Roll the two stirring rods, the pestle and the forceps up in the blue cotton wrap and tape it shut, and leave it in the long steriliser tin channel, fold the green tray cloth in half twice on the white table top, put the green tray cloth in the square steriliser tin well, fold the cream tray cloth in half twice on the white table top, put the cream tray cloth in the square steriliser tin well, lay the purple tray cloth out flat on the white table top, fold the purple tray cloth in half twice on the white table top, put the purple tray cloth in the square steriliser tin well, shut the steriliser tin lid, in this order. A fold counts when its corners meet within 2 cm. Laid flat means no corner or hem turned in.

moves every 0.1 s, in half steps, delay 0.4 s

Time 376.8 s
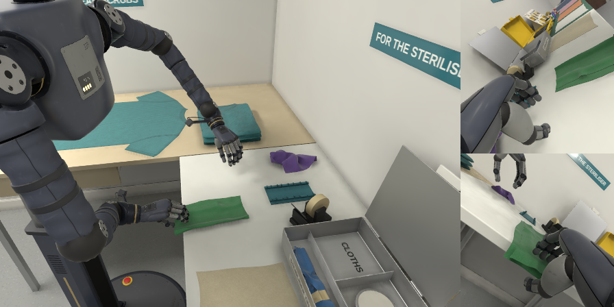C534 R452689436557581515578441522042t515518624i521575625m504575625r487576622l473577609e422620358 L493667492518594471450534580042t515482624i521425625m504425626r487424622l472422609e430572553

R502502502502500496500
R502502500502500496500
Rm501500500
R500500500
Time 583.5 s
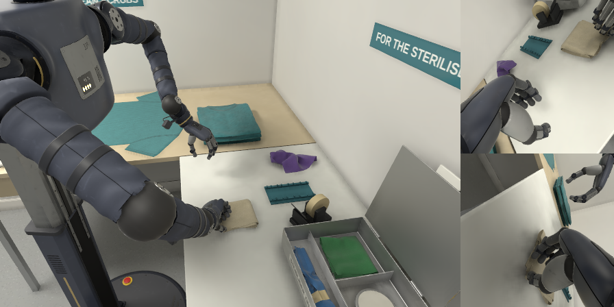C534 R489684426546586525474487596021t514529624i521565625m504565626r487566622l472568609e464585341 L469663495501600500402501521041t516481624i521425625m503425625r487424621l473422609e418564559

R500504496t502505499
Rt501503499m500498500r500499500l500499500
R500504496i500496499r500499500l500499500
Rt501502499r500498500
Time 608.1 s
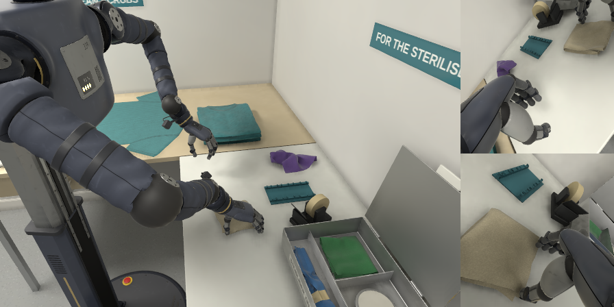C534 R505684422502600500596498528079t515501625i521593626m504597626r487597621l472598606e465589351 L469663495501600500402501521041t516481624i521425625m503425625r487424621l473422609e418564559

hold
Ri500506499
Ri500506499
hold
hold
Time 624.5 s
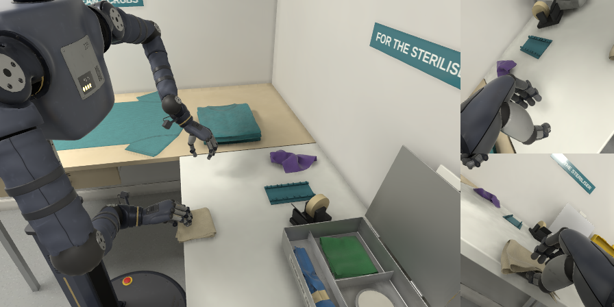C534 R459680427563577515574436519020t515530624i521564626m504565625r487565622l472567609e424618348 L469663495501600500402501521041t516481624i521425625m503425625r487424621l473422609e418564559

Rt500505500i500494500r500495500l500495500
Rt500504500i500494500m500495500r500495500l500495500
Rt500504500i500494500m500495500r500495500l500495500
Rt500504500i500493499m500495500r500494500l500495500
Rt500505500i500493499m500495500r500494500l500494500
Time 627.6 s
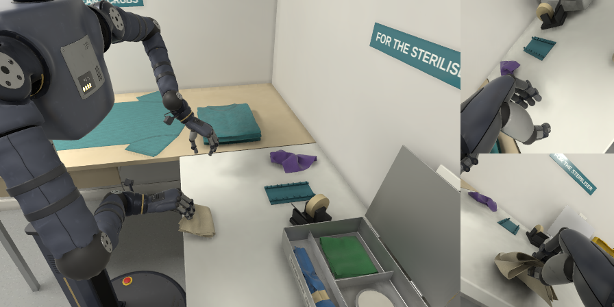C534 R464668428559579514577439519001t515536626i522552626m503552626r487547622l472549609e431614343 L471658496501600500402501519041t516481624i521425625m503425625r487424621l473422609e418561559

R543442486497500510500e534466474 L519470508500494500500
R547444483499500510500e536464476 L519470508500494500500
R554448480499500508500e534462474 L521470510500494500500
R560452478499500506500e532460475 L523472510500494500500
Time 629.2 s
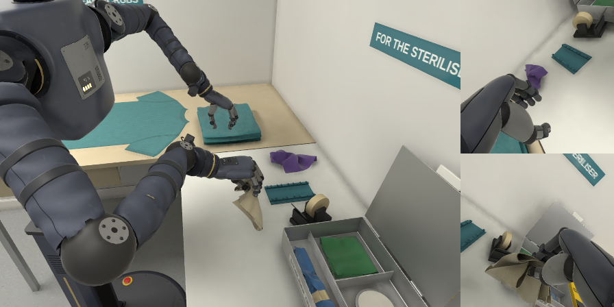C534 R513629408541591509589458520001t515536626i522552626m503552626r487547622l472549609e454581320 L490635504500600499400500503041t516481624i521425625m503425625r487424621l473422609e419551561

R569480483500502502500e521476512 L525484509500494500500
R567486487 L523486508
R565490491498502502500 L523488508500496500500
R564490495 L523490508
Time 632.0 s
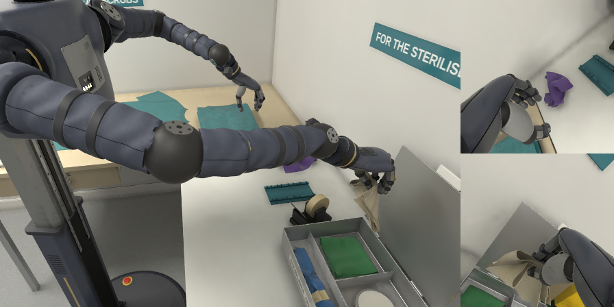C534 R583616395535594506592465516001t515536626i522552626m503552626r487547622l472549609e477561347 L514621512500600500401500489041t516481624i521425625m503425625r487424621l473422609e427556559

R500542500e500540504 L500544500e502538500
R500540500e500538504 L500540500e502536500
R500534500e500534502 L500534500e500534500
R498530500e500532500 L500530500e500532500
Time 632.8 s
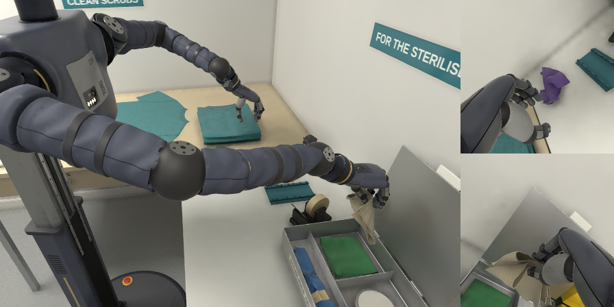C534 R583628395534594506592465516001t515536626i522552626m503552626r487547622l472549609e477571348 L514633512500600500401500489041t516481624i521425625m503425625r487424621l473422609e428566559

R500532500e500532502 L500532500e500532500
R500528500e502530500 L500528500e500530500
R498532500e502534500 L498532500e500534500
R498534498e500534500 L498534500e502536502
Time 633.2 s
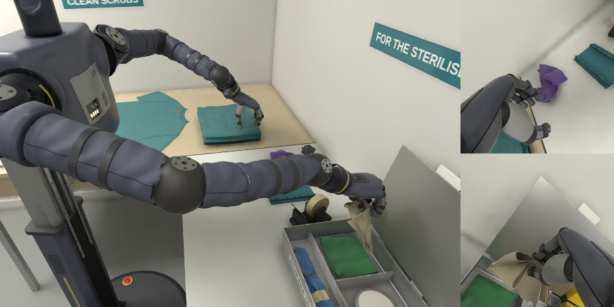C534 R583635395535594506592465516001t515536626i522552626m503552626r487547622l472549609e477579348 L514641512500600500401500489041t516481624i521425625m503425625r487424621l473422609e427573559

R500530500e500532500 L500530498e500532500
R500520500e502526498 L500520498e500528502
Re502514496 L500508500e500516502
R500500498
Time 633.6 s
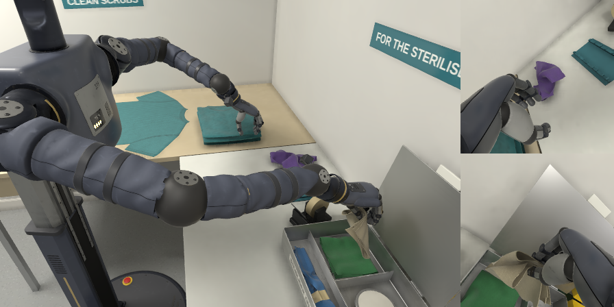C534 R583642395535594506592465516001t515536626i522552626m503552626r487547622l472549609e477586348 L514648512500600500401500488041t516481624i521425625m503425625r487424621l473422609e427581559

hold
hold
hold
hold
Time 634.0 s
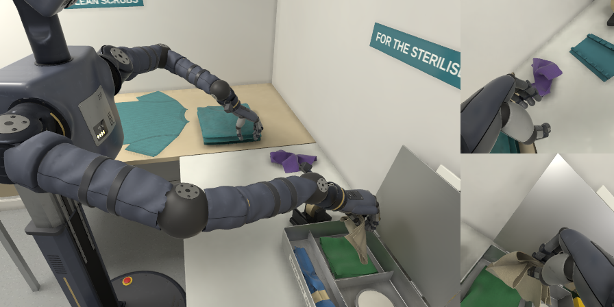C534 R583647395534594506592465516001t515536626i522552626m503552626r487547622l472549609e477591347 L514653512500600500401500489041t516481624i521425625m503425625r487424621l473422609e427586559

hold
hold
hold
hold
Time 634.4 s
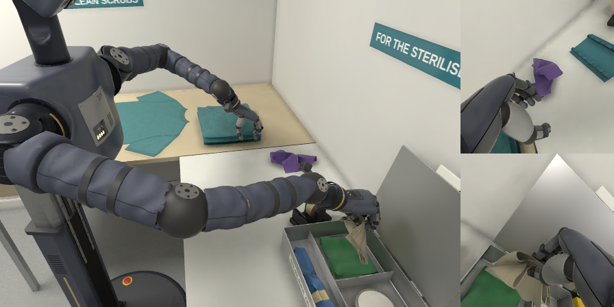C534 R583647395535594506592465516001t515536626i522552626m503552626r487547622l472549609e477591348 L514652512500600500401500489041t516481624i521425625m503425625r487424621l473422609e427586559

hold
hold
hold
hold
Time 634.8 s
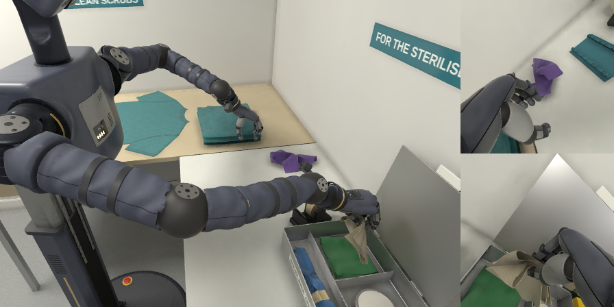C534 R583647395535594506592465516001t515536626i522552626m503552626r487547622l472549609e477591348 L514652512500600500401500489041t516481624i521425625m503425625r487424621l473422609e427586559

hold
hold
hold
hold
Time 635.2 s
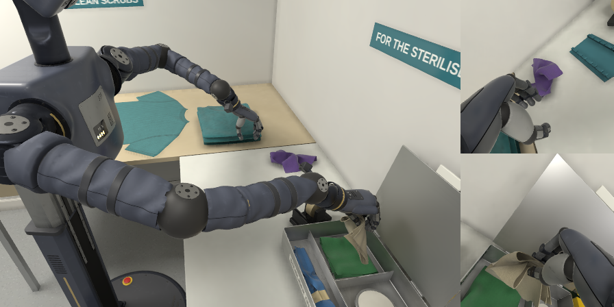C534 R583647395535594506592465516001t515536626i522552626m503552626r487547622l472549609e477591348 L514652512500600500401500489041t516481624i521425625m503425625r487424621l473422609e427586559

R508504503500500498500
R515508505500500496500
R519512506501500494500
R521512504501500494500
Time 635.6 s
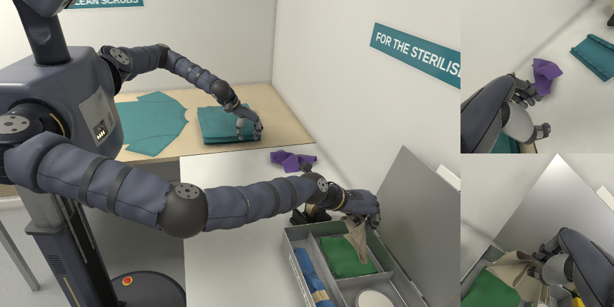C534 R583647395535594506592465516001t515536626i522552626m503552626r487547622l472549609e477591348 L514652512500600500401500489041t516481624i521425625m503425625r487424621l473422609e427586559

R519514504501500494500
R515516505501500494500
R508520503
R504522502
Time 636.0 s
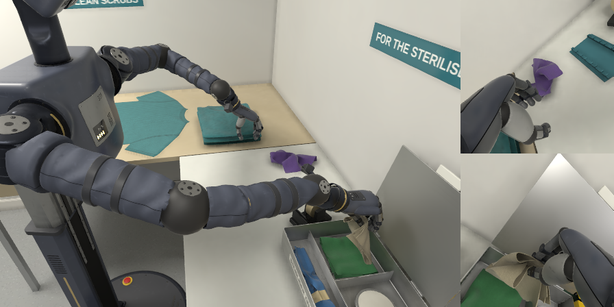C534 R586648396537593506591462516001t515536626i522552626m503552626r487547622l472549609e478593352 L514652512500600500401500489041t516481624i521425625m503425625r487424621l473422609e427586559

R498522498
R490520497
R485518493
R481516492500500502500
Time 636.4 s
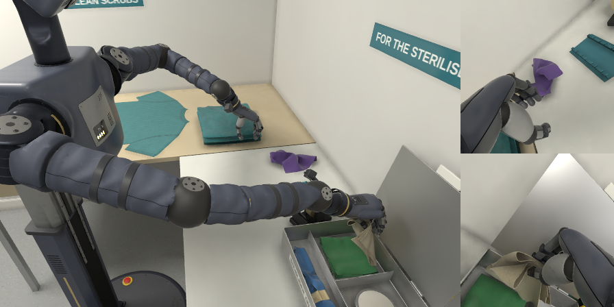C534 R590652397540591507590459516001t515536626i522552626m503552626r487547622l472549609e478596358 L514652512500600500401500489041t516481624i521425625m503425625r487424621l473422609e427586559

R481514494
R481514494500500502500
R481516494498500504500
R483516494
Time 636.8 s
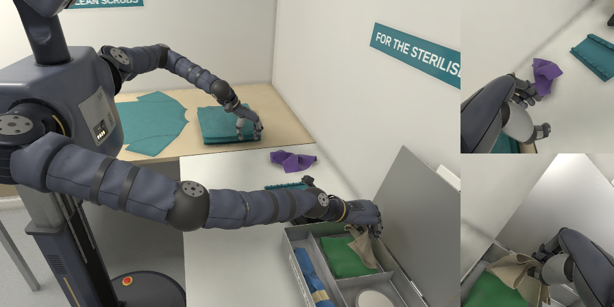C534 R588657396540591507590459516001t515536626i522552626m503552626r487547622l472549609e477599357 L514653512500600500401500489041t516481624i521425625m503425625r487424621l473422609e427586559

R483516496500500502500
R483516494500500504500
R483518494
R483518494498500504500
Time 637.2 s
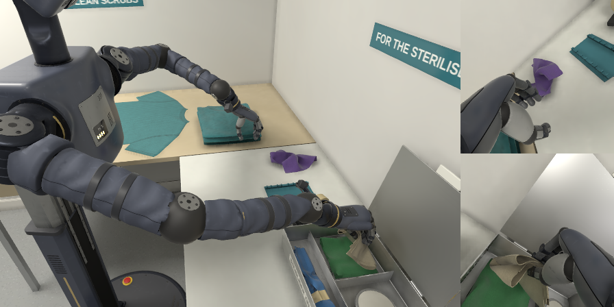C534 R584660395538592506591461516001t515536626i522552626m503552626r487547622l472549609e475601352 L514653512500600500401500489041t516481624i521425625m503425625r487424621l473422609e427586559

R483518494
R485518495500500504500
R485518495500500504500
R487514495498500504500
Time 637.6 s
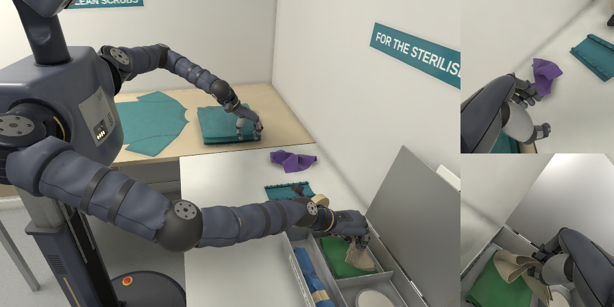C534 R580664394537593506591463516001t515536626i522552626m503552626r487547622l472549609e474603349 L514652512500600500401500489041t516481624i521425625m503425625r487424621l473422609e427586559

R494508497
hold
R500500500
hold
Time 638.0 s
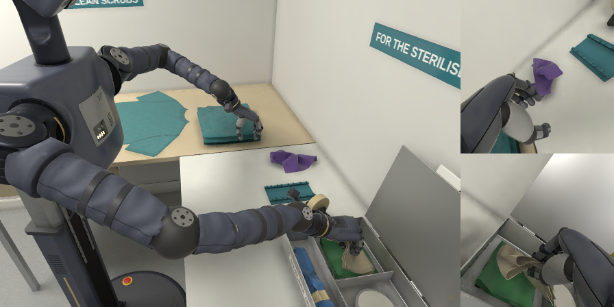C534 R577668393534594506593466516001t515536626i522552626m503552626r487547622l472549609e473605347 L514652512500600500401500489041t516481624i521425625m503425625r487424621l473422609e427586559

hold
R496504500502500498500
R492508501502500496500e495510492
R490512499499500494500e493512491
R490512501499500494500
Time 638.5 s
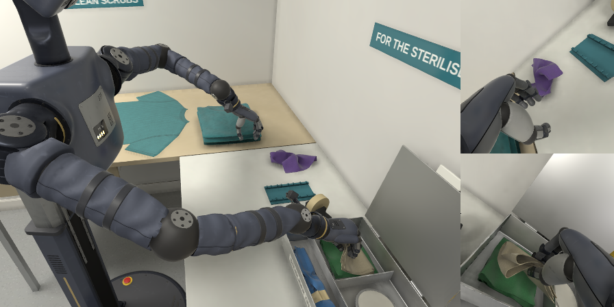C534 R576669392533594505593467516001t515536626i522552626m503552626r487547622l472549609e472605347 L514653512500600500401500489041t516481624i521425625m503425625r487424621l473422609e427586559

R490512501502500496500
R492510501502500496500
R490512503502500496500
R490512503502500496500
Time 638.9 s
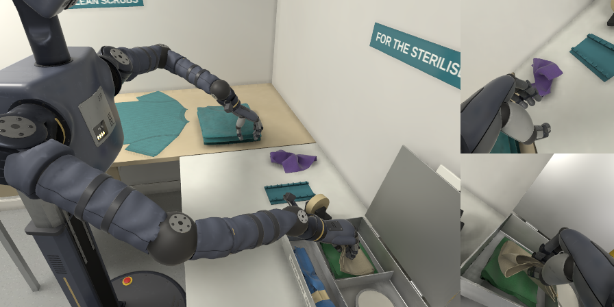C534 R575671392535593506592464516001t515536626i522552626m503552626r487547622l472549609e471607345 L514653512500600500401500489041t516481624i521425625m503425625r487424621l473422609e427586559

R490510501502500496500
R492508503500500496500
R494506503
hold
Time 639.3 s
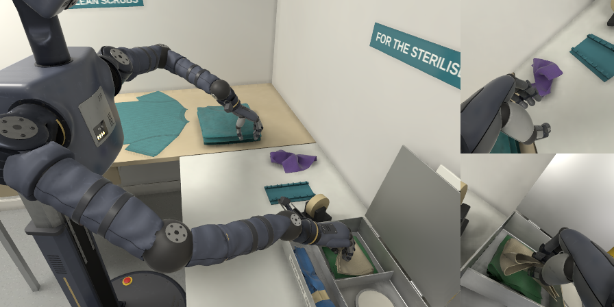C534 R573673393538592507591461516001t515536626i522552626m503552626r487547622l472549609e469611344 L514652512500600500401500489041t516481624i521425625m503425625r487424621l473422609e427586559

hold
Rt501515496m501496498
Rt500510496i499496498m501500498r500504500l499504500
Rt500500498i499506500m501507499r500512500l499510500
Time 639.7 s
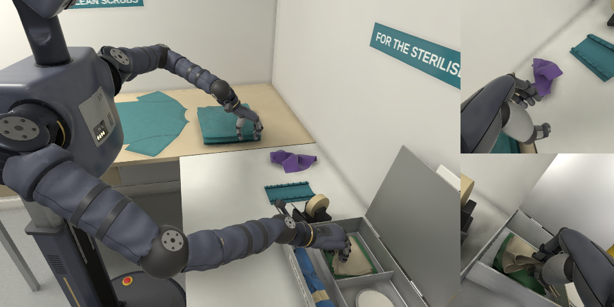C534 R571675393541591507590459515001t515536626i522552626m503552626r487547622l472549609e467614344 L514652512500600500401500489041t516481624i521425625m503425625r487424621l473422609e427586559

Rt500493498i499513500m500511499r500514500l500516500
Rt500492499i499512499m500510499r501510500
Rm500507500r501508500l500508500
Ri500502499m500502500l501504500
hold
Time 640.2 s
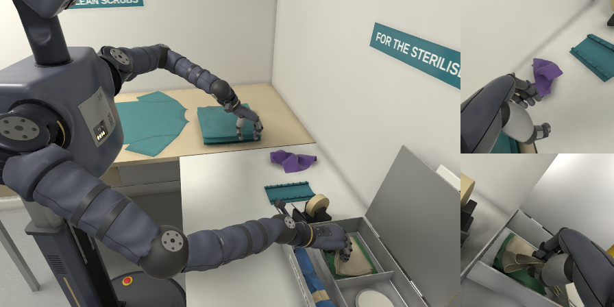C534 R571675393541591507590459516004t515537625i522555626m504556625r487554622l471555609e467614344 L514652512500600500401500489041t516481624i521425625m503425625r487424621l473422609e427586559

Ri500499500
hold
hold
hold
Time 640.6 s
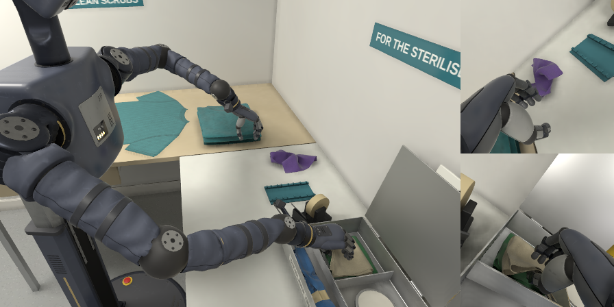C534 R571675393541591507590459516020t515529624i521565625m504564625r488565622l473567609e467614344 L514653512500600500401500489041t516481624i521425625m503425625r487424621l473422609e427586559

R494496499
R488490497
R483488496
R483488496
R484488498
R484486498
R482482498500500502500
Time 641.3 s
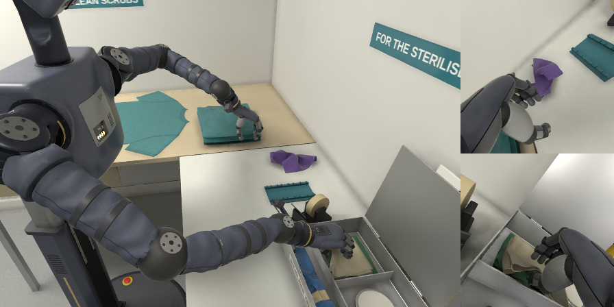C534 R570674393541591507590459516020t515529624i521564625m504564625r488565622l473567609e466614342 L514653512500600500401500489041t516481624i521425625m503425625r487424621l473422609e427586559

R482478498500500504500
R482472500499500506500
R482466502499500508500
R480466504499500508500
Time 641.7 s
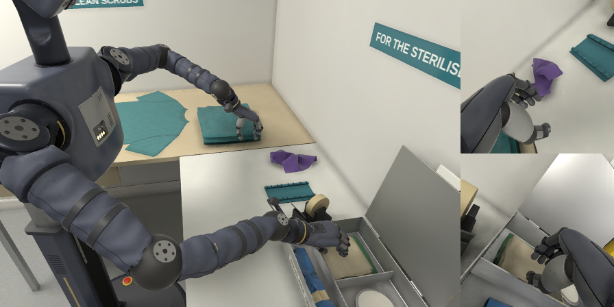C534 R566671393541591507590459516020t515529624i521564625m504564625r488565622l473567609e465613337 L514653512500600500401500489041t516481624i521425625m503425625r487424621l473422609e427586559

R478464504499500508500e506466479
R473462507499500510500
R467460511497500512500
R463460516497498514500
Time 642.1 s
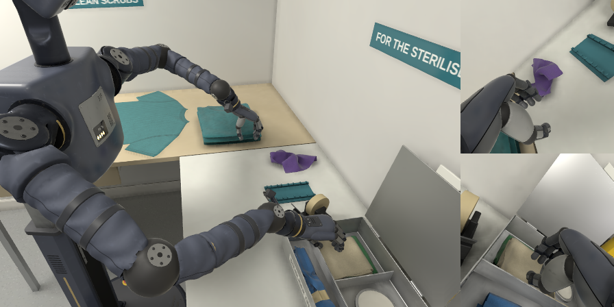C534 R562665393537593506591462515020t515529624i521564625m504564625r488565622l473567609e465609332 L514652512500600500401500489041t516481624i521425625m503425625r487424621l473422609e427586559

R462458518497498514500
R461458516497500514500
R463460516497500514500
R469466513497500510500
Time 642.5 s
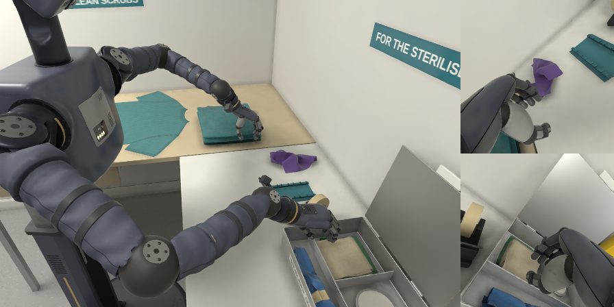C534 R556657394530595505594469516020t515529624i521564625m504564625r488565622l473567609e466603328 L514653512500600500401500489041t516481624i521425625m503425625r487424621l473422609e427586559

R479476510499500508500
R490488505
hold
hold
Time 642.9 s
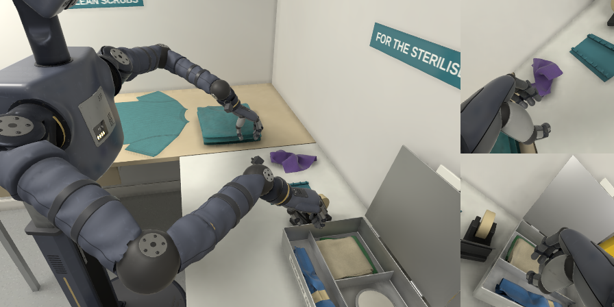C534 R547648398520598503596480517020t515529624i521564625m504564625r488565622l473567609e467596326 L514653512500600500401500489041t516481624i521425625m503425625r487424621l473422609e427586559

R500500500 L504504498504500496500t499496500i500504500m501504500r500504500l500505500
L510510495505500491500t499495500m501505500l500506500
L513514493509500489500i500505500m500505500r500504500l500506500
L517516492512498485500t500496500i500504500m500504500r500504500l500504500
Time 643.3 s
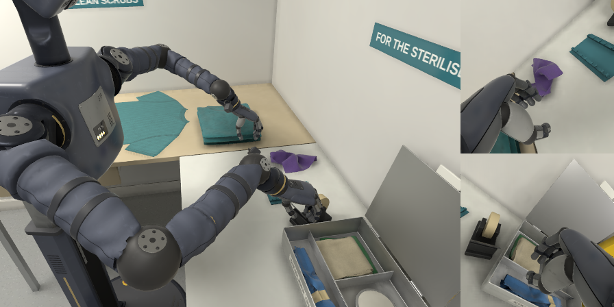C534 R544645399517599503597483517020t515529624i521564625m504564625r488565622l473567609e467595326 L514653512500600500401500489041t516481624i521425625m503425625r487424621l473422609e427586559

L519518492512498483500t500499500i500501500m500501500r500504500
L519520492512500483500t501495499i500502500m500502500
L521518492512500483500t500499500i500501500m500501500
L521518492512498483500t500496499i500503499m500502499
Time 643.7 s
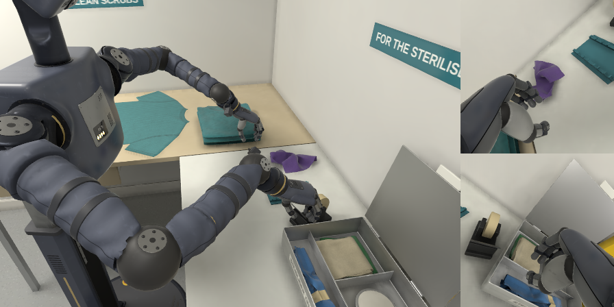C534 R544645399517599503597483517020t515529624i521564625m504564625r488565622l473567609e467595326 L516654512506600504401506489033t515477624i521429625m504430625r487428621l473428609e429589558

L521520492512498483500t500500501i500501500m500501500
L519520492512500483500t500498500i500501500m500501500
L519520492514500482500t501494499i500503500m500502500
L519520492514498484500t500501500i500500501m500499500
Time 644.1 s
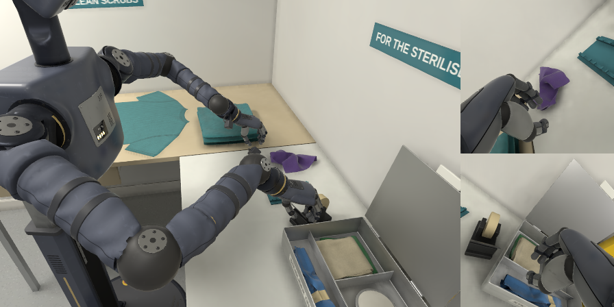C534 R544645399517599503597483517020t515529624i521564625m504564625r488565622l473567609e467595326 L521658510519597513403520489027t515474624i521432625m504432625r487432621l473430609e431595556

L519520492512500485500i500499500m500499500
L521520492512500483500
L521520492512498483500i500499500
L521520494512498483500
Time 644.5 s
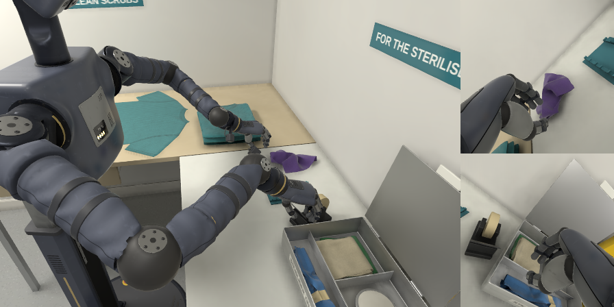C534 R544645399517599503597483517020t515529624i521564625m504564625r488565622l473567609e467595326 L526663509531592522406534491023t515471624i521434625m504433625r487432621l473430609e434602552

L519520494512500483500
L519522492512500483500e514528476
L523524492512500485500
L526524495511500487500
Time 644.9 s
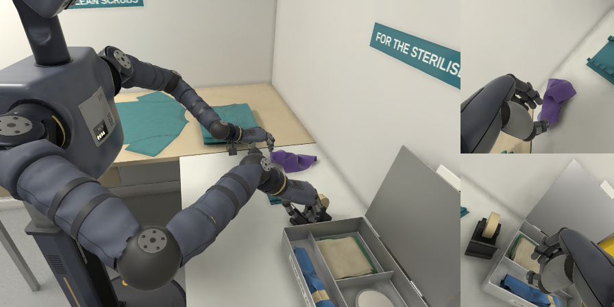C534 R544645400517599503597483517020t515529624i521564625m504564625r488565622l473567609e467595326 L531667507542585531411546494026t515473624i521433625m504433625r487432621l473430609e437610547

L526526499505500491500
L524526502
L524522504
L522522504
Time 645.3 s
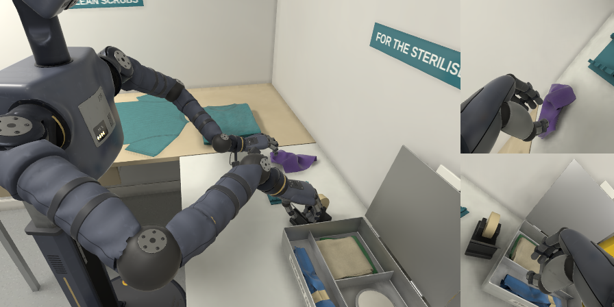C534 R544645400517599503597483517020t515529624i521564625m504564625r488565622l473567609e467595326 L537671506552576539418557499026t515474624i521432626m504433625r487432621l473430609e440617542

L522524502
L522522502
L522516504
L521510504
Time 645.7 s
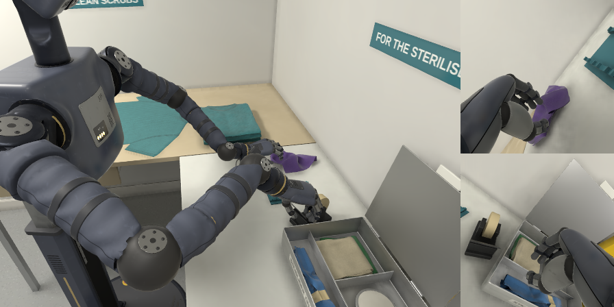C534 R544645399517599503597483517020t515529624i521564625m504564625r488565622l473567609e467595326 L542677506555573541420560500026t515474624i521432626m504433625r487432621l473430609e442621537

L518504502
L514504501
L508504501
Lt501502501
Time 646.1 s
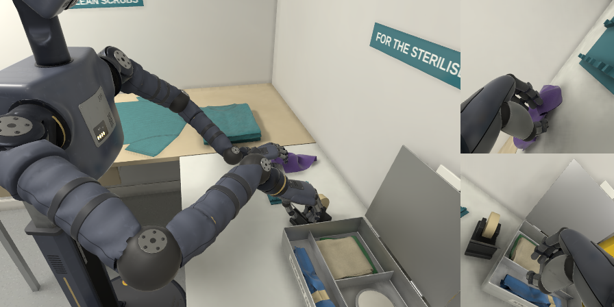C534 R544645399517599503597483517020t515529624i521564625m504564625r488565622l473567609e467595326 L548682507555573541420560500026t515473624i521432626m504433625r487432621l473430609e445624532

Lt502503501
hold
Lt502504501
L502504500502498500500
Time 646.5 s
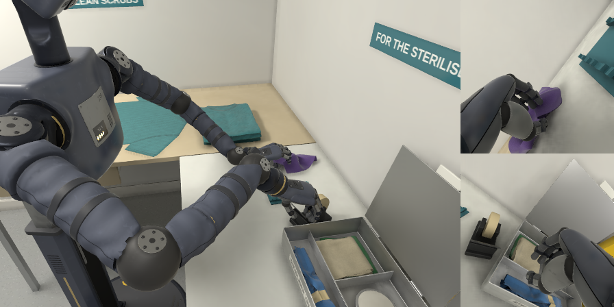C534 R544645399517599503597483517020t515529624i521564625m504564625r488565622l473567609e467595326 L551682507555573541420560500024t514472624i521432626m504433625r487432621l473430609e447624531

Lt502505501
L502504500502498500500
L502504500502498502500
L502506500504498502500t503505501
L502506500504498500500
L502506500502498500500
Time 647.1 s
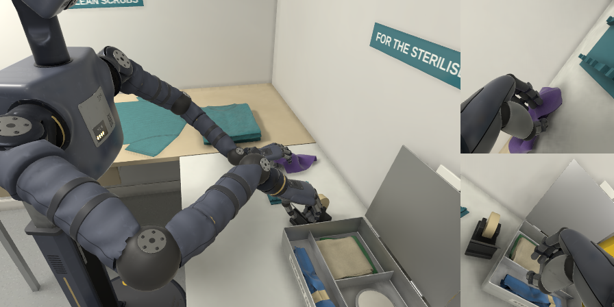C534 R544645399517599503597483517020t515529624i521564625m504564625r488565622l473567609e467595326 L551682507555573542420560500025t514472624i521432626m504433625r487432621l473430609e447624530

L502506502502498500500
L502506502502498500500t504505501
L502506500502498500500
L502506500504498500500
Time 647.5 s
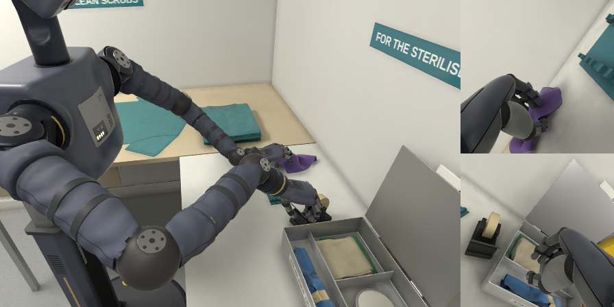C534 R544645399517599503597483517020t515529624i521564625m504564625r488565622l473567609e467595326 L551682507554572544420560500026t514473624i521432626m504433625r487432621l473430609e448625529

L504506500504498502500
L504508500502498502500e509498493
L502508500502498500500
L502508502502498500500
